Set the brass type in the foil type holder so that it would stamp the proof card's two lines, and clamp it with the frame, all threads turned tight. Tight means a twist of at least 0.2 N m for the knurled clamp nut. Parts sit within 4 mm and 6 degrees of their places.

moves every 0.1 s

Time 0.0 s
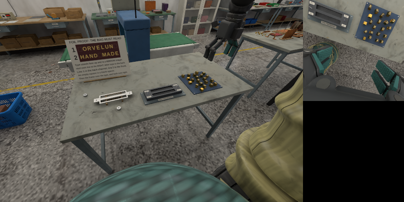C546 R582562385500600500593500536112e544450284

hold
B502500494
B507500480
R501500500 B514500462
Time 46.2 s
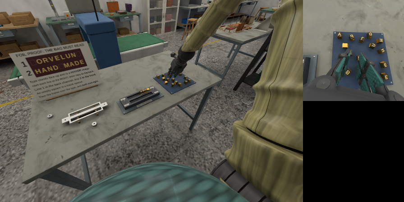C546 R541613429489587548598502519025e562469328

R548501526500545498500
R546501524500543498500
R543503522500540498500e421529521
R537507519500535498500
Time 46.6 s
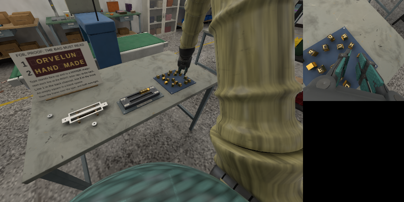C546 R562614440520587545590501457025e528476334

R530511515500529498500
R519512510500520499500
R509510505500511499500
R503506501
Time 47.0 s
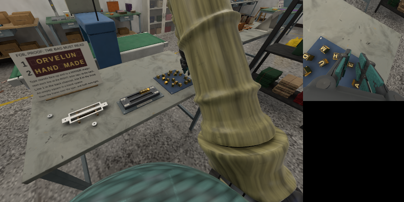C546 R571618445533587536573501431025e514488342

hold
R499501500
hold
hold
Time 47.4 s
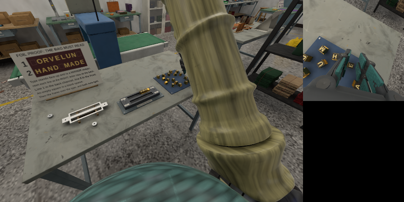C546 R571619445534587536572500431025e513489343

hold
R500503500
R500506500500501499500
R500510500
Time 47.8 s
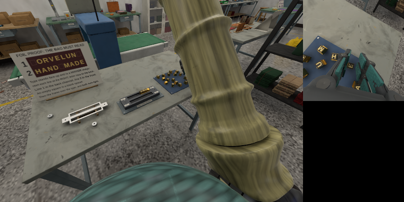C546 R571621445535587536572499430025e512490344

R500511500
R500509500
R500506500
hold
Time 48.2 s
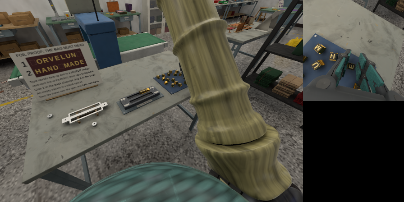C546 R571624445535587535572499430025e511492346

hold
R500499499500500500475
hold
R500500500
hold
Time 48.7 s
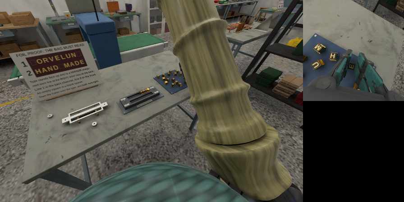C546 R571624445535587536572499430019e511492346

hold
hold
R500492500
R499484500500499500500
R496477498500497500500
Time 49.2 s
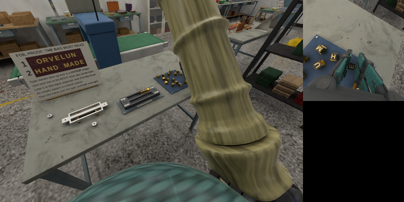C546 R571621445535587536572499431019e511491344

R492474495500494500500
R483475491500485500500
R472479486500476500500
R463487481500468500500
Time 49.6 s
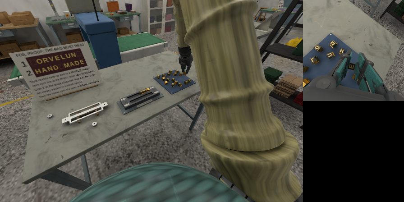C546 R564612441527586542585499448019e519479335

R456495478499463501500
R450499475499458501500
R447500473499455501500
R446499472500454501500
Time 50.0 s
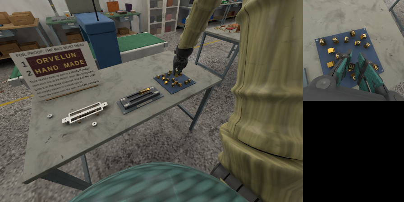C546 R544610431499587550600498505019e547467326

R446499471500454501500
R447500470499454501500e589515502
R447500469499454502500e584526510
R446500468499453502500e579537517
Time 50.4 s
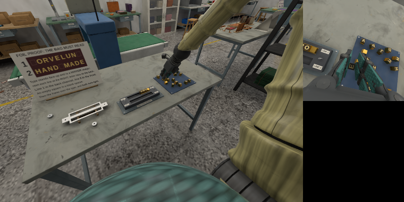C546 R520610418468587538575498566019e581472326

R446500467499452501500e572548525
R447500467499451501500e559555531
R449499467499452501500e541556536
R451500467499454501500
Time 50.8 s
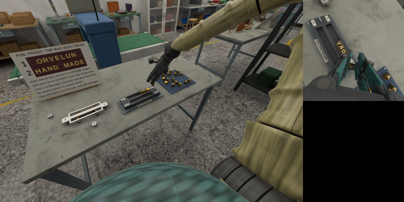C546 R497610403452587507513499599019e603491338

R456501470499458501500
R461503473499463502500
R467505477499468502500
R474506482499475501500
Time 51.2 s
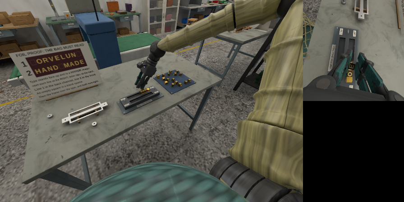C546 R481611391455587480458499591019e601506352

R484507489499485500500
R493505495500494500500
R498502498500498500500
R500501499
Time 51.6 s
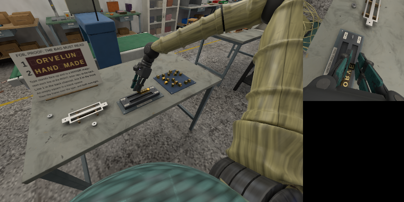C546 R476613388458587473445500584019e597509356

hold
hold
R500500500
R500503500
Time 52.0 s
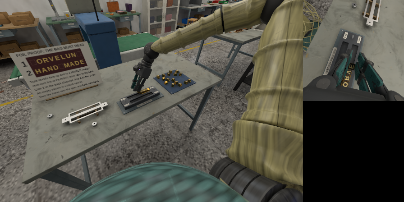C546 R476613389458587473445500584019e597509356

R500505499
R500505499
R500505499
R499505500
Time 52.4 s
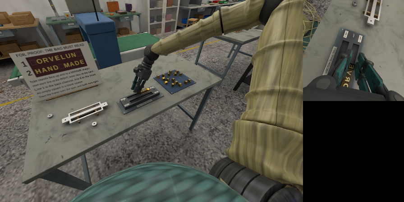C546 R477616388458587473445500584019e597510357

R499505500
R500505500
R500506499
R500506499
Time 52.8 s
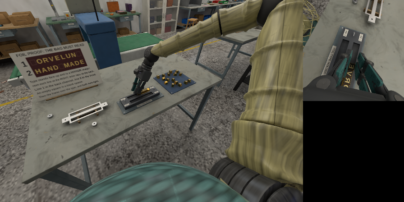C546 R477619388458587473445500584019e596511358

R500505500
R501504501
R501503501
R501502500
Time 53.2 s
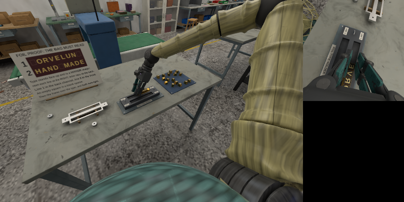C546 R477620389458587473445500584019e596512358

hold
hold
R500500500500500500500
hold
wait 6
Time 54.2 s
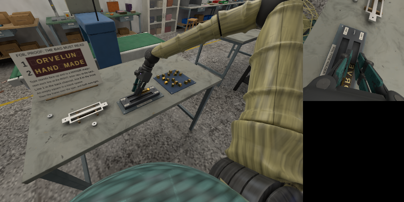C546 R477620389458586473445500584019e596512358

R500500500500500500510
R500500500500500500506
hold
hold
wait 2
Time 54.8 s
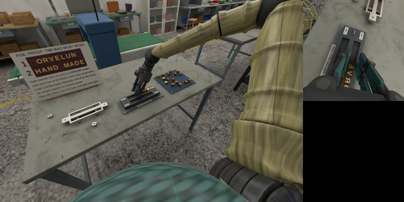C546 R477620389458586473445500584025e596512358

R499496499
R500493500500500499500
R501489501500503499500
R503488504500507500500
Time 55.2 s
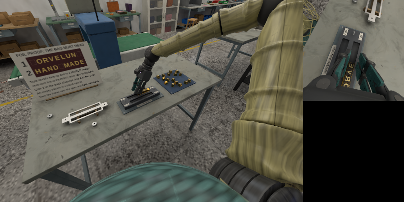C546 R477618389458587474447500585025e597510357

R507488510500514500500
R512490517500522500500
R515493522500529500500
R518497525500534500500
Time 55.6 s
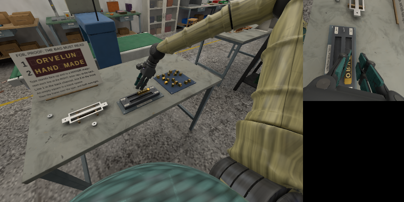C546 R482613396452587487475500597025e600503350

R520499527500538500500
R522499530501541499500
R524499530501542499500
R524499531501542499500
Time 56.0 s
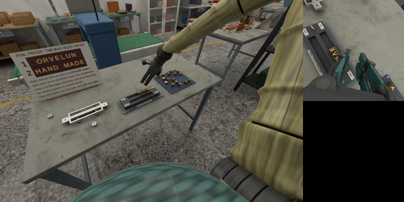C546 R492613409453587516534501594025e589486340

R525500530500541499500e433459478
R526500530500541499500e428467480
R526499529501541499500e420474482
R525499528501541499500e412481484
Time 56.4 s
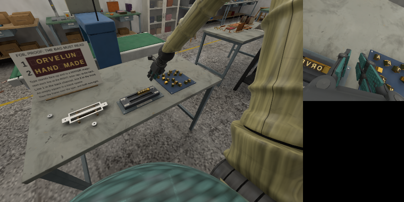C546 R503613422471587540582501557025e561472332

R524500527501541499500e409491487
R526501527500542499500e409501490
R528500528500543499500e410511493
R529500528500545498500e412521498
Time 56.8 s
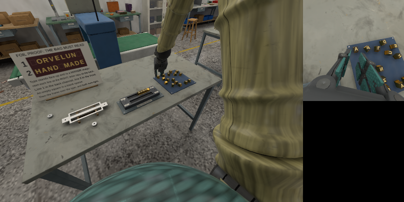C546 R515613434500587549600501499025e527471328

R529500528500546498500
R529500528501547498500
R527501526501545498500
R524502523500542499500
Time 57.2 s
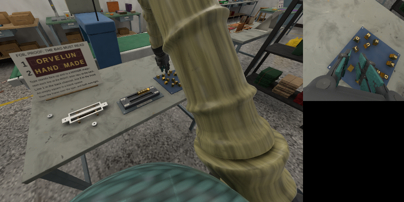C546 R528613446531587538577500436025e498486332

R522503521500538499500
R520506518500534499500
R517510516500529499500
R513511512500523499500e497531524
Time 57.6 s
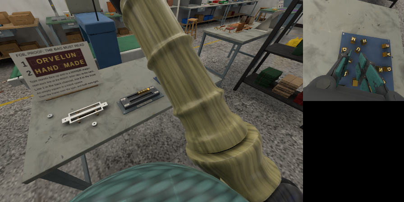C546 R537615454546587517535500406025e489503343

R508511507500514499500
R504508502500506499500
R501504500
hold
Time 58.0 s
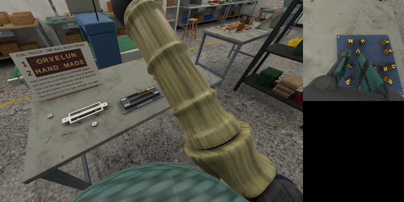C546 R539619456549587510522499402025e489510348

hold
R500503499501500500500
R500507499
R500510500
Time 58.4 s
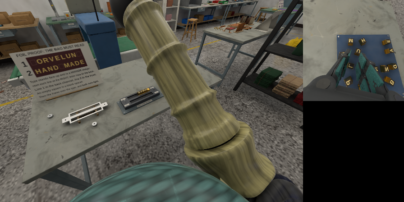C546 R539620456549587511522500402025e488510348

R500512500
R500510500
R500506500
hold
